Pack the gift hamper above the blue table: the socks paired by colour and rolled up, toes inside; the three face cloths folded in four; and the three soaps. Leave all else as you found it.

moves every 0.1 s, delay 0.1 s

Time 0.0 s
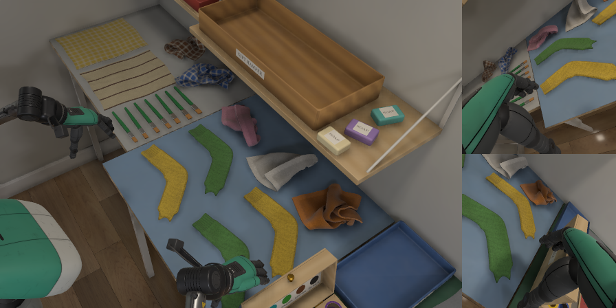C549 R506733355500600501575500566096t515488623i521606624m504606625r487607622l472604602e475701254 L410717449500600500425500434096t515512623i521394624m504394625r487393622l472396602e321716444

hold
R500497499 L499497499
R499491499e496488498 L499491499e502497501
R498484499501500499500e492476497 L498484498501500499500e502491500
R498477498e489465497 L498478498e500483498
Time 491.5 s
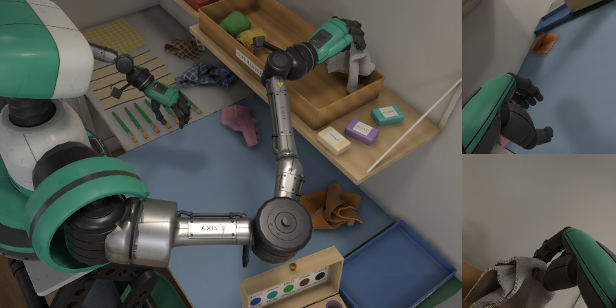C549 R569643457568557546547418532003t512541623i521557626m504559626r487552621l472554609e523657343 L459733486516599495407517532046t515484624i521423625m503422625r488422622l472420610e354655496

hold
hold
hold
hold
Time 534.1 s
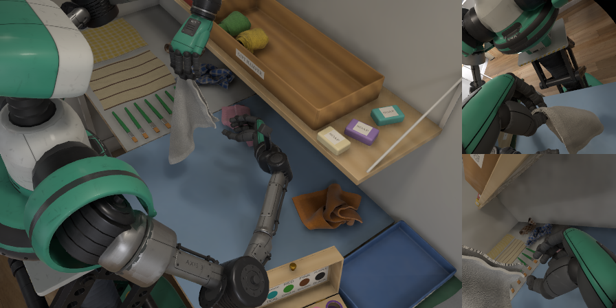C549 R504714460416529546548500588029t515525624i521569625m504568625r487569622l473571609e506695337 L476664460500600500556500583000t517457623i521443625m504445624r488448622l473446609e418643498

R498499503
R496499504
R495500505e503498503
R495499505 Le497496501
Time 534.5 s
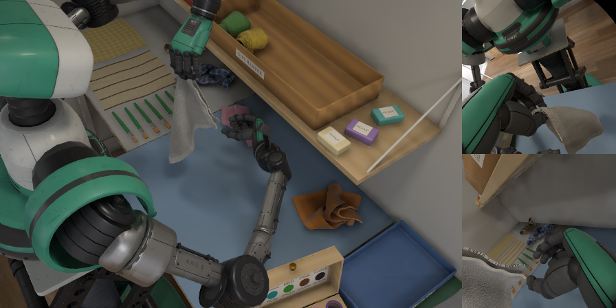C549 R503714462416529546548500588029t515525624i521569625m504568625r487569622l473571609e506695338 L476664460500600500556500583000t517457623i521443625m504445624r488448622l473446609e418643498

R495499505
R495499505500500501500
R494498506
R494499505
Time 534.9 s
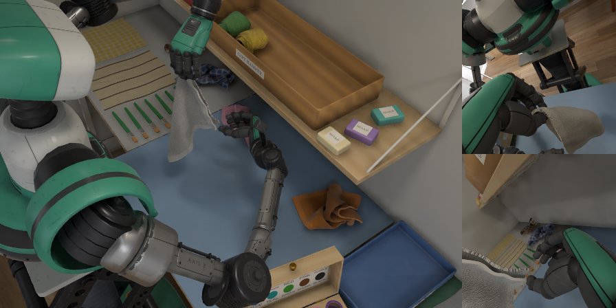C549 R501713464416529546548500588029t515525624i521569625m504568625r487569622l473571609e507696340 L476664460500600500556500583000t517457623i521443625m504445624r488448622l473446609e417641498

R494499505i500499500r500499500
R494499505t500501500
R494498505t500501500r500499500l500498500
R495498504m500499500l500499500
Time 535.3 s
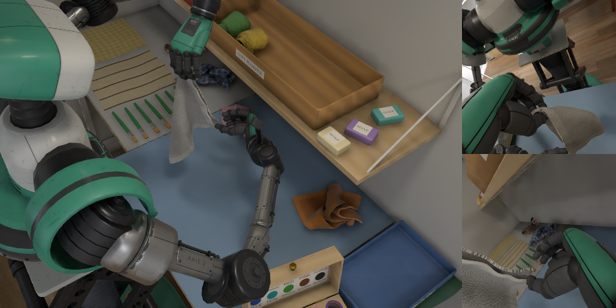C549 R498713466416529546548500588028t515525624i521568625m504568625r487568622l473571609e506696341 L476664460500600500556500583000t517457623i521443625m504445624r488448622l473446609e417641498

R495498504r500499500l500499500
R494498504t500501500i500499500
R493498504t499500500l500499500
R493498503t500501500
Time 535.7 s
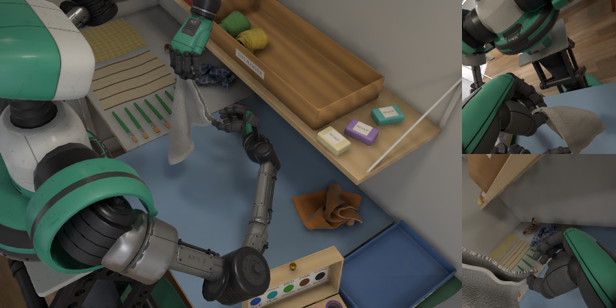C549 R496712468416529546548500588027t515526624i521567625m504568625r487567622l473570609e507696342 L476664460500600500556500583000t517457623i521443625m504445624r488448622l473446609e417641498

R493498503r500499500l500499500
R494498503t500501500m500499500
R494498503
R494498503
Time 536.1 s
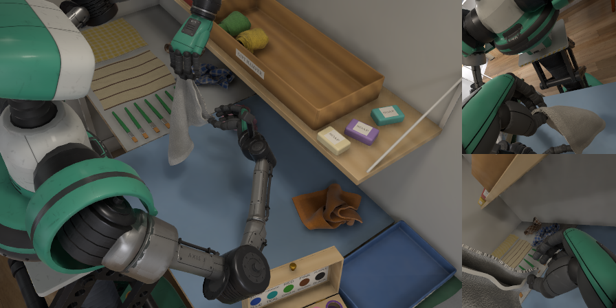C549 R493712469416529546548500588026t515527624i521567625m504567625r487567622l473569609e507696343 L476664460500600500556500583000t517457623i521443625m504445624r488448622l473446609e417641498

R495498502r500501500
hold
hold
hold
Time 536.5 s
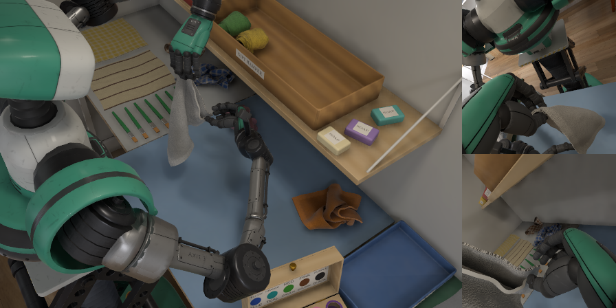C549 R491711470416529546548500588025t515527624i521567625m504567625r487567622l473569609e507695343 L476664460500600500556500583000t517457623i521443625m504445624r488448622l473446609e417641498

hold
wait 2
R501501498 L499500500
R504502496500498500500t500499500i500501500m500501500r500501500l500501500 L499501500
R506503493499497500500 L499502499
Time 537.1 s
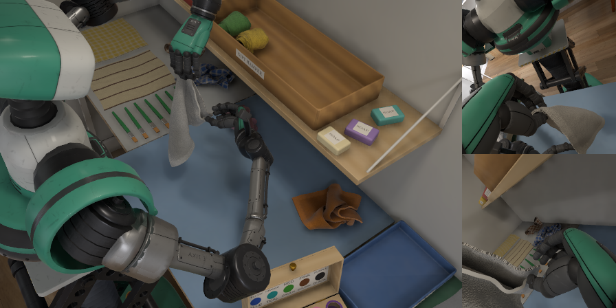C549 R492711469416529546548500588025t515527624i521567625m504567625r487567622l473569609e507696343 L475664460500600500556500583000t517457623i521443625m504445624r488448622l473446609e417642498

R508504492500497500500t500498500i500501500m500502500r500501500l500502500 L499503499
R509505491500497500500t500499500 L499504499
R507505492500496500500t500499500i500501500m500502500r500502500l500502500 L498504498
R506504493500496500500t500499500m500501500 L498504498500500499500
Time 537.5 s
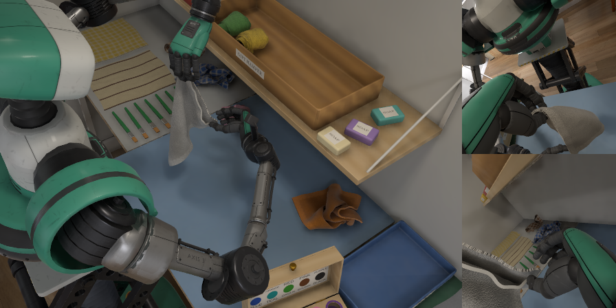C549 R495713466414529542544500590028t515525624i521568625m504568625r487568622l473571609e506696342 L475666460500600500556500583000t517457623i521443625m504445624r488448622l473446609e417642498

R505504495500496500500i500501500 L498504498
R504505496500494500500 L497504497
R503505497500492499500e500495511 L496504497
R502504497500491499500 L496505497
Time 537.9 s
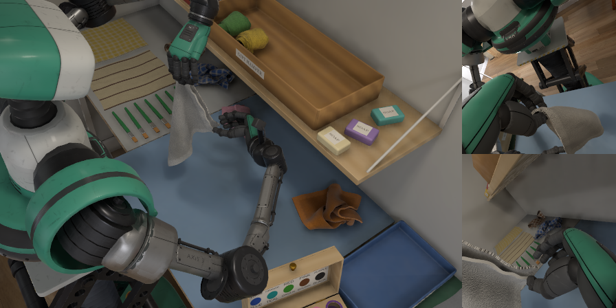C549 R497716463411529535536500593030t515525624i521569625m504569625r487570622l473572609e506696345 L474668459501600500556499583000t517457623i521443625m504445624r488448622l473446609e415643499

R500504497500491500500 L496505496
R499507496499491500500 L494506495
R499504496500491500500 L494504495
R498504496500490500500 L493505494
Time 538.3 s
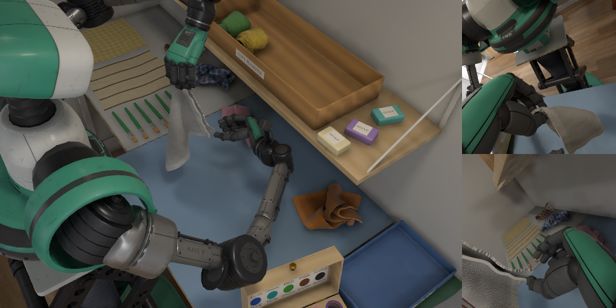C549 R497718462407529523524501597030t515525624i521569625m504569625r487570622l473572609e506695350 L472670457501600500555499583000t517457623i521443625m504445624r488448622l473446609e413644500

R497505495500490500500 L492505493
R496505495500490500500 L491506493
R496505494500491500500 L491506492
R494505494500491500500 L491506492
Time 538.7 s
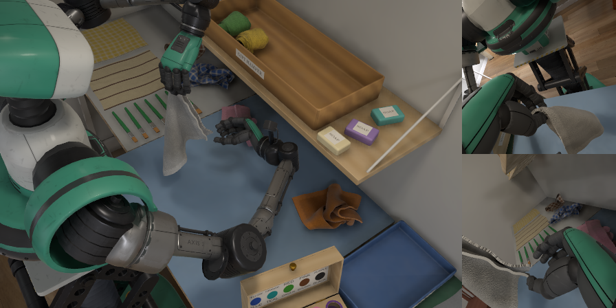C549 R496720459405529511511500599030t515525624i521569625m504569625r487570622l473572609e505694355 L469672455501600500556499583000t517457623i521443625m504445624r488448622l473446609e412645500

R494505494499491499500 L490506492
R493505494499490499500 L489506491
R493505494500491500500 L489506491
R494504495500492500500 L491505492
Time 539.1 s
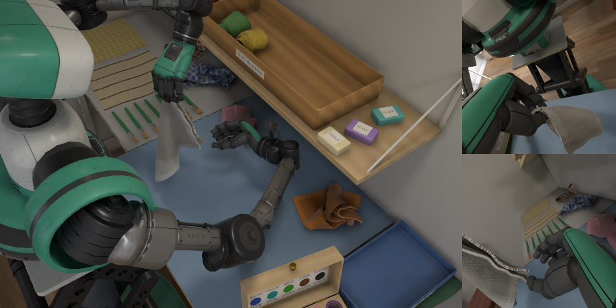C549 R493722456404529498498501600030t515525624i521569625m504569625r487570622l473572609e505693360 L465675451501600500556499583000t517457623i521443625m504445624r488448622l473446609e409647501

R495502496500494500500 L493503494
hold
L499501499
R500500500
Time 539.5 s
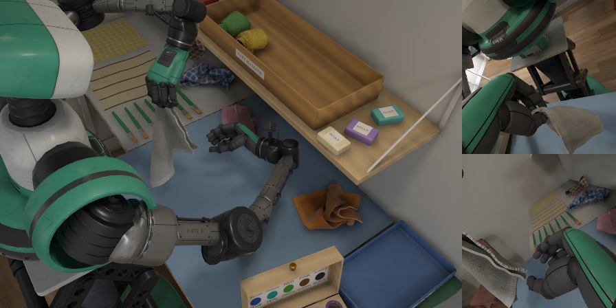C549 R491723454405529490489501599030t515525624i521569625m504569625r487570622l473572609e504692363 L462677449501600500555499583000t517457623i521443625m504445624r488448622l473446609e407648502

hold
L500499500
hold
hold
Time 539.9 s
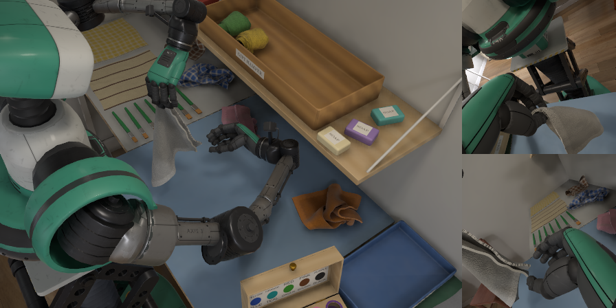C549 R491723454405529490489501599030t515525624i521569625m504569625r487570622l473572609e504692363 L462677449501600500555499583000t517457623i521443625m504445624r488448622l473446609e407648502

hold
hold
hold
hold
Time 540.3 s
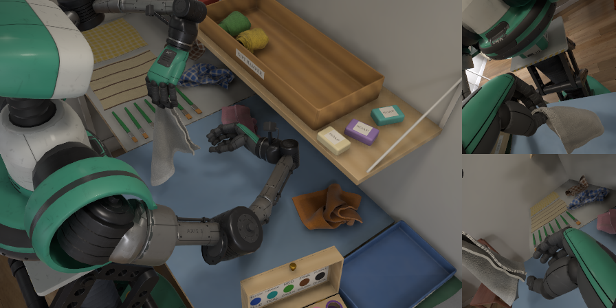C549 R491723454405529490489501599030t515525624i521569625m504569625r487570622l473572609e504692363 L463677449501600500555499583000t517457623i521443625m504445624r488448622l473446609e407648502

hold
hold
hold
hold
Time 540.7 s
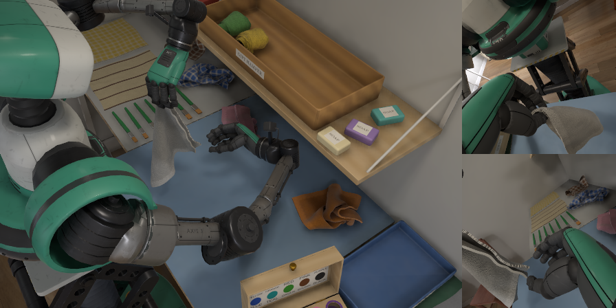C549 R491723454405529490489501599030t515525624i521569625m504569625r487570622l473572609e504692363 L463677449501600500555499583000t517457623i521443625m504445624r488448622l473446609e407648502

hold
hold
hold
hold
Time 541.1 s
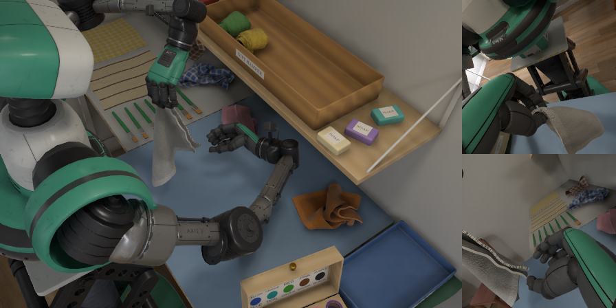C549 R491723454405529490489501599030t515525624i521569625m504569625r487570622l473572609e504692363 L463677449501600500555499583000t517457623i521443625m504445624r488448622l473446609e407648502

hold
hold
hold
hold
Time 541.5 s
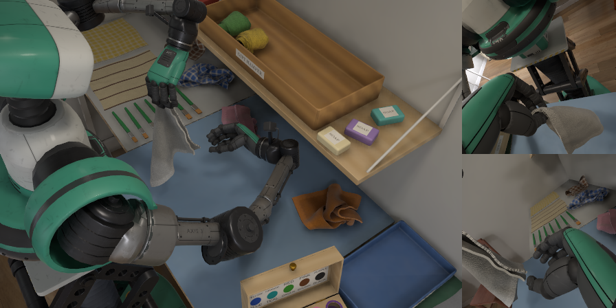C549 R491723454405529490489501599030t515525624i521569625m504569625r487570622l473572609e504692363 L463677449501600500555499583000t517457623i521443625m504445624r488448622l473446609e407648502

hold
hold
hold
hold
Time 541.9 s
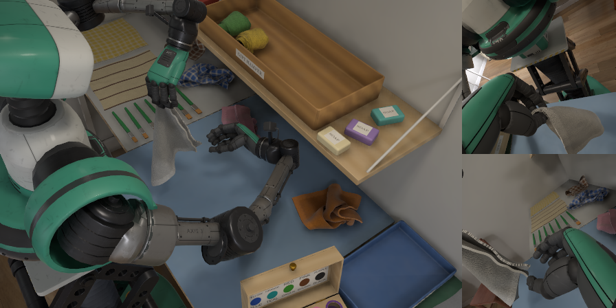C549 R491723454405529490489501599030t515525624i521569625m504569625r487570622l473572609e504692363 L463677449501600500555499583000t517457623i521443625m504445624r488448622l473446609e407648502

hold
hold
hold
hold
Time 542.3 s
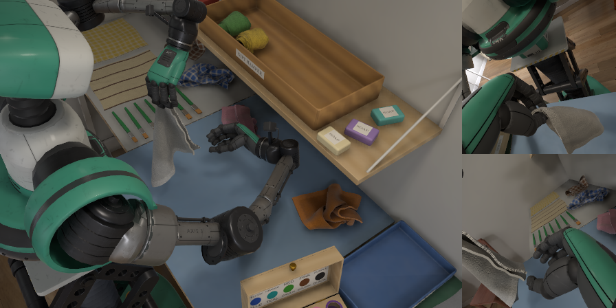C549 R491723454405529490489501599030t515525624i521569625m504569625r487570622l473572609e504692363 L463677449501600500555499583000t517457623i521443625m504445624r488448622l473446609e407648502

hold
hold
hold
hold
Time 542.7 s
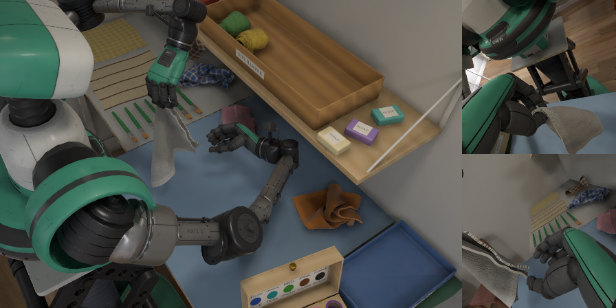C549 R491723454405529490489501599030t515525624i521569625m504569625r487570622l473572609e504692363 L463677449501600500555499583000t517457623i521443625m504445624r488448622l473446609e407648502

hold
R499500500
R498500501r500499500
R496500502
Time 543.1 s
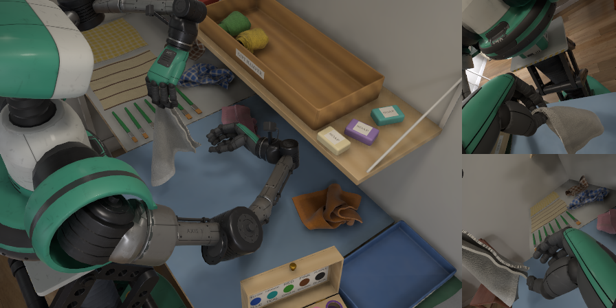C549 R491723455405529490489501599030t515525624i521569625m504569625r487570622l473572609e504692363 L463677449501600500555499583000t517457623i521443625m504445624r488448622l473446609e407648502

R495500503
R494500503
R494500503t500501500i500499500m500499500l499499500
R495500503
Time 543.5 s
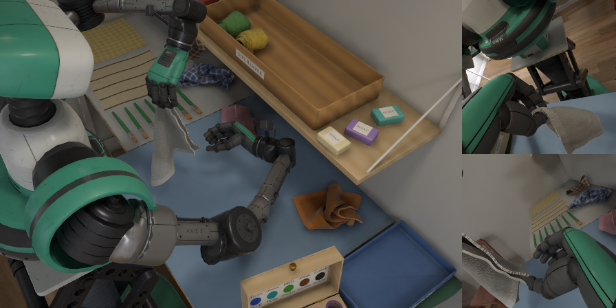C549 R488723456405529490490501599030t515525624i521569625m504569625r487569622l473572609e503693363 L463677449501600500555499583000t517457623i521443625m504445624r488448622l473446609e407648502

R495500503
R494500503
R494500502
R494500502
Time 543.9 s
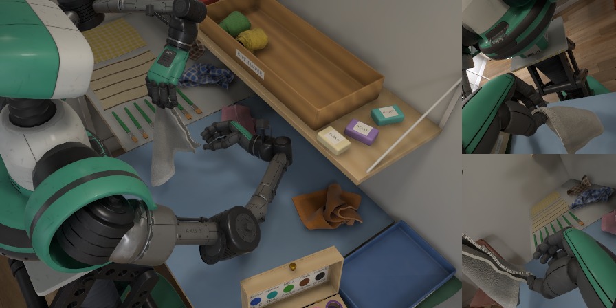C549 R486723457405529490489501599028t515525624i521568625m504568625r487569622l472571609e503693364 L463677449501600500555499583000t517457623i521443625m504445624r488448622l473446609e407648502

R494501502
R494501502
R494501502
R495500503
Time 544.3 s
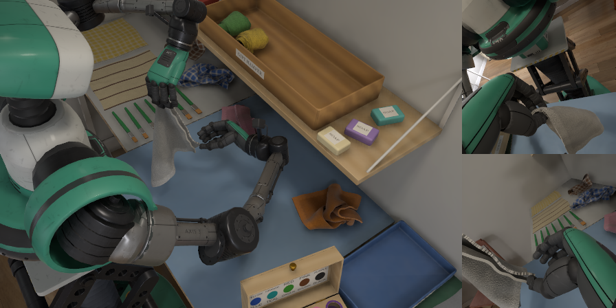C549 R484724458405529490489501599028t515525624i521568625m504568625r487569622l472571609e502694364 L463677449501600500555499583000t517457623i521443625m504445624r488448622l473446609e407648502

R496500504
R497500505
R497500505r500499500
R497500505
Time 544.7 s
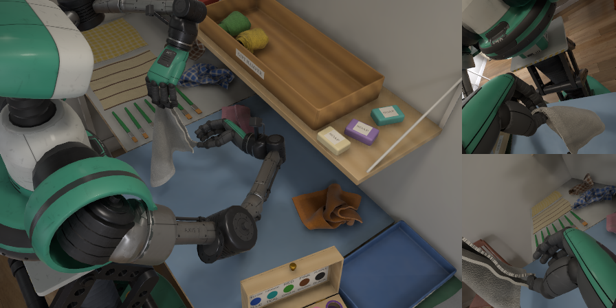C549 R482724460405529490489501599028t515525624i521568625m504568625r487569622l472571609e501694365 L463677449501600500555499583000t517457623i521443625m504445624r488448622l473446609e407648502

R497500504r500498500l500498500e502498503
R496500502t500505499i500497499m500498499r500494500l500494500
R495500501t500502500i500498500m500497500r500498500l500498500
R494500500t500503500m500499500r500496500l500496500
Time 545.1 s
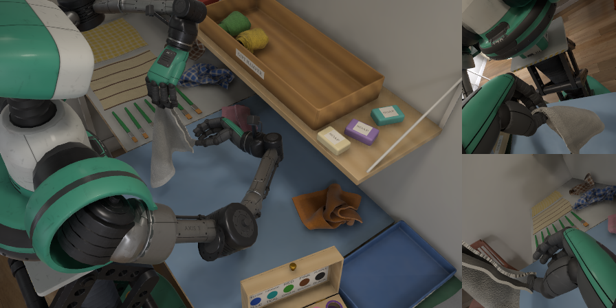C549 R480724461405529490489501599024t515528624i521566625m504567625r487565622l472567609e501694366 L463677449501600500555499583000t517457623i521443625m504445624r488448622l473446609e407648502

R493500499t501507499i500496500m500498500
R494500498t500501500i500499500m500499500r500499500l500499500
R495500498t500498500r500503500l500502500
hold
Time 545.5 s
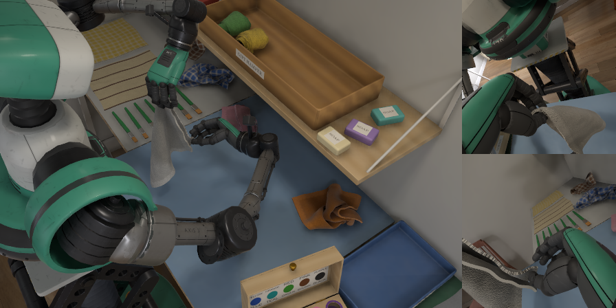C549 R478724461405529490489501599020t515530624i521565625m504565625r487564622l472566609e501695364 L462677449501600500555499583000t517457623i521443625m504445624r488448622l473446609e407648502

hold
R500500500
hold
hold
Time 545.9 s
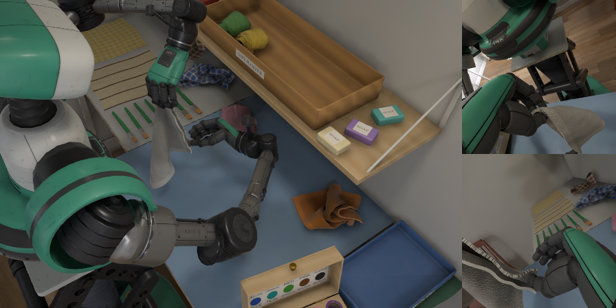C549 R478725461405529490489501599022t515528624i521565625m504565625r487566622l472567609e501695364 L463677449501600500555499583000t517457623i521443625m504445624r488448622l473446609e407648502

hold
hold
hold
hold
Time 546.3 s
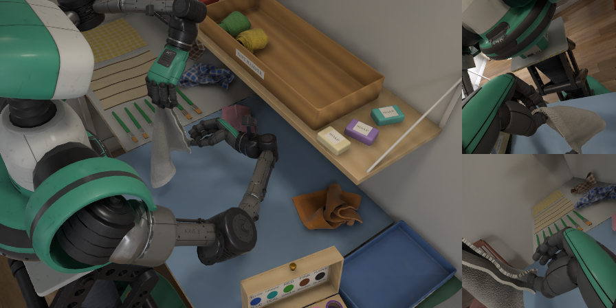C549 R478725461405529490489501599022t515528624i521565625m504565625r487566622l472567609e501695364 L463677449501600500555499583000t517457623i521443625m504445624r488448622l473446609e407648502

hold
hold
hold
hold
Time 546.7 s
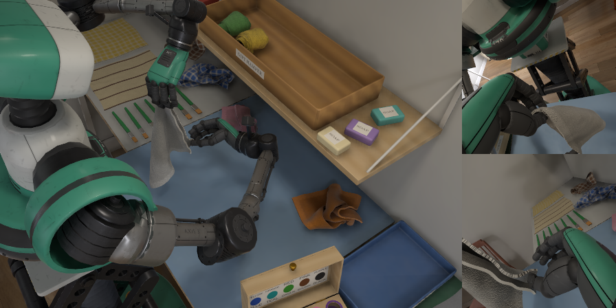C549 R478725461405529490489501599022t515528624i521565625m504565625r487566622l472567609e501695364 L463677449501600500555499583000t517457623i521443625m504445624r488448622l473446609e407648502

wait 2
R499500499
R497501498
R495502496
R493502496
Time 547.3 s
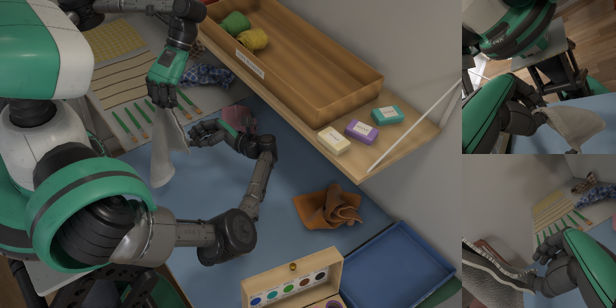C549 R477725460405529490489501599022t515528624i521565625m504565625r487566622l472567609e501696363 L463677449501600500555499583000t517457623i521443625m504445624r488448622l473446609e407648502

R493502495
R494502495
R495502496
R496501498
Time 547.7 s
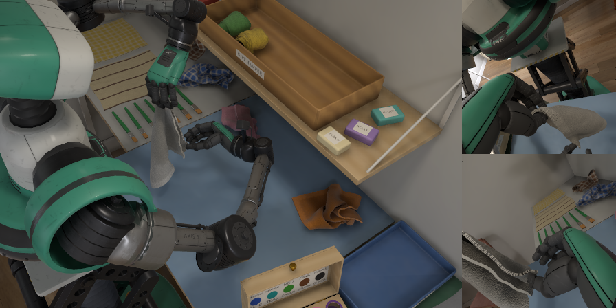C549 R474726458405529490490501599022t515528624i521565625m504565625r487566622l472567609e501697361 L462677449501600500555499583000t517457623i521443625m504445624r488448622l473446609e407648502

hold
R499500500
hold
hold
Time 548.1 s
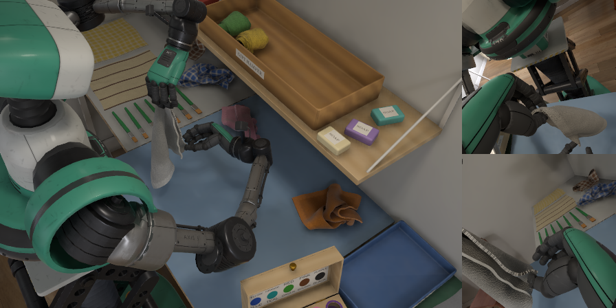C549 R474726458405529490490501599022t515528624i521565625m504565625r487566622l472567609e501697360 L463677449501600500555499583000t517457623i521443625m504445624r488448622l473446609e407648502

hold
R500500498t500498500i500502500m500502500r500502500l500503500
R500500496t500497500i500503500m500504500r500503500l500504500
R500500496t500497500i500503500r500503500l500504500
R501499496t500497500i500503500m500503500r500503500
R501499496t500497500i500503500m500503500r500503500l500503500
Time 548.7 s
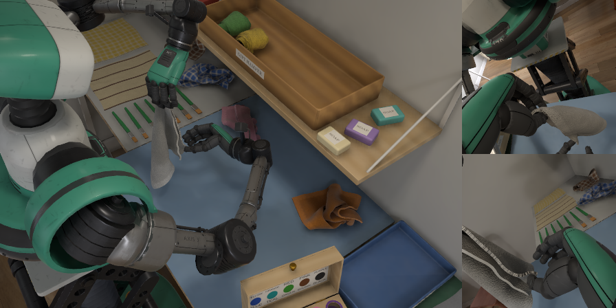C549 R474726457405529490490501599029t515525624i521568625m504569625r487569622l472571609e501698358 L463677449501600500555499583000t517457623i521443625m504445624r488448622l473446609e407648502

R500500496
R500500497
hold
hold
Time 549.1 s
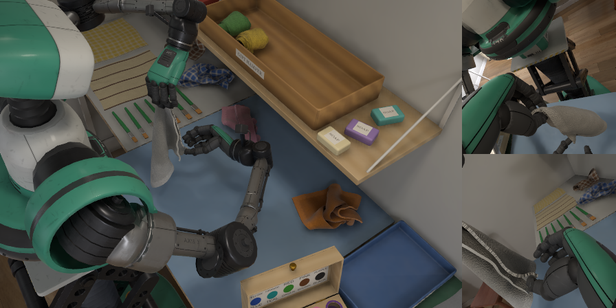C549 R474726455405529490490501599033t515523624i521571625m504572625r487572622l472574609e501698357 L463677449501600500555499583000t517457623i521443625m504445624r488448622l473446609e407648502

hold
hold
hold
hold
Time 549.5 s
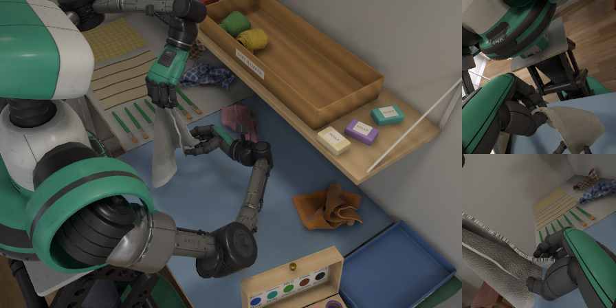C549 R474726455405529490490501599034t515523624i521571625m504572625r487572622l472574609e501698357 L463677449501600500555499583000t517457623i521443625m504445624r488448622l473446609e407648502

hold
hold
hold
hold
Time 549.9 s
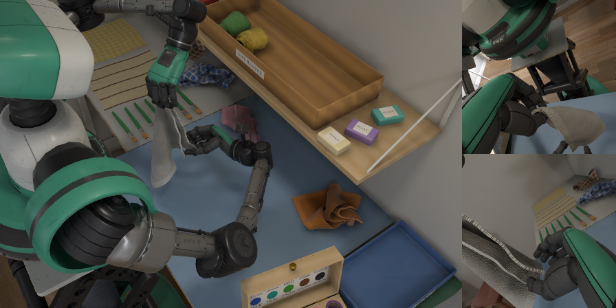C549 R474726455405529490490501599034t515523624i521571625m504572625r487572622l472574609e501698357 L463677449501600500555499583000t517457623i521443625m504445624r488448622l473446609e407648502

hold
R499498500t500502500i500497500m500497500r500497500l500498500
R499497500t500503500i500499500m500499500r500494500l500494500
R499496500t501508499i500496499m500498499
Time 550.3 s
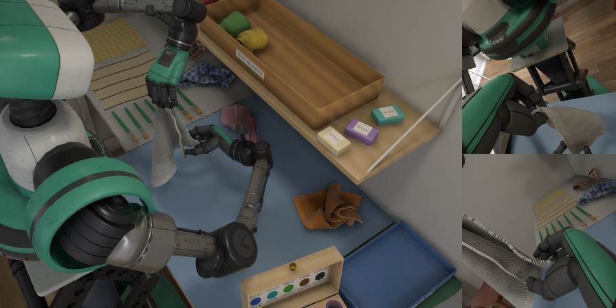C549 R474726455405529490489501599031t515524624i521569625m504570625r487570622l472573609e501698357 L463677449501600500555499583000t517457623i521443625m504445624r488448622l473446609e407648502

R499496500t500503500i500496500m500496500r500496500l500497500
Rt500502500i500496500l500498500
Rt500501501m500496501
Rt500502500m500500499r500497500l500496500
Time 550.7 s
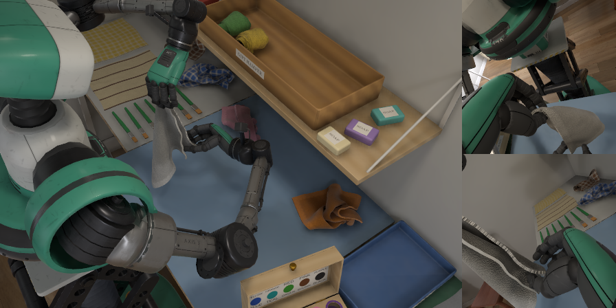C549 R473725455405529490490501599023t515528624i521566625m504567625r487565622l472568610e501698357 L462677449501600500555499583000t517457623i521443625m504445624r488448622l473446609e407648502

Rt500508498i500496499m500499499r500496500l500495500
Rt500503500i500496500m500495500l500497500
Rt500501500i500499500m500499501l500498500
Rt500506499i500498500m500498500r500498500l500498500
